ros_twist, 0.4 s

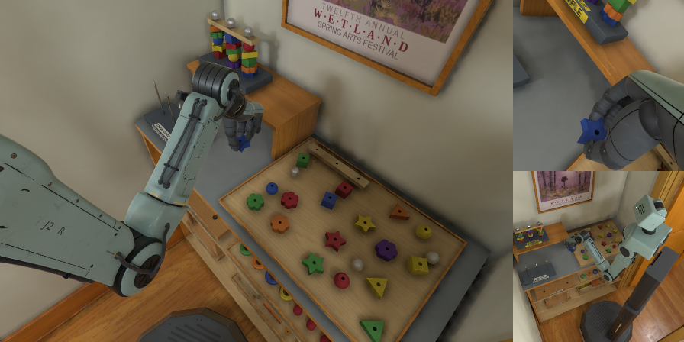R 551 -22 145, -8 -1 -100, 100 -5 -8, 26, tips 20 34 148, 31 80 150, 7 78 150, -13 51 67. Base. Camera 55 -283 678, 59 25 -76, 39 -92 0

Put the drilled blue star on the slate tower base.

twist: {linear: {x: 0.078, y: 0.207, z: 0.072}, angular: {x: -0.01, y: 0.00, z: 0.57}}
gripper: {position: 0.011}
thumb: {thumb_x: 0.000, thumb_y: 0.000, thumb_z: 0.000}
index: {index_x: 0.000, index_y: 0.000, index_z: 0.000}
middle: {middle_x: 0.000, middle_y: 0.000, middle_z: 0.000}
ring: {ring_x: 0.000, ring_y: 0.000, ring_z: 0.000}
cmd_vel: {linear: {x: 0.000, y: 0.000}, angular: {z: 0.000}}
